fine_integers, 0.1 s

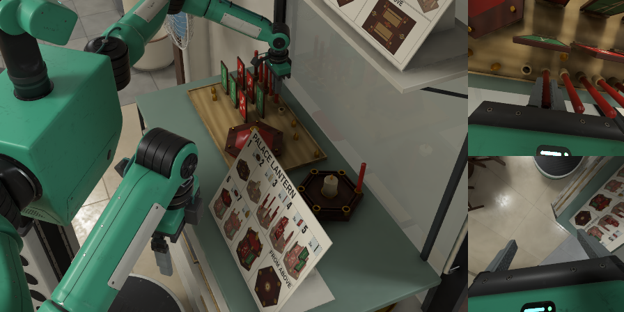R 456 -208 1309, 0 0 -100, 0 100 0, 110. L 393 756 931, 0 0 -100, -64 77 0, 13. Base. Camera 733 -708 2064, -23 68 -70, 95 31 -2
45554,-20756,130857,2,-31398,16,11000,39340,75553,93144,10698,-29510,-10,1292,0,0,0

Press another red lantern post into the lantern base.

45582,-20733,130849,4,-31408,-3,11000,39448,75556,94724,10704,-29524,-7,0,13,-8,1
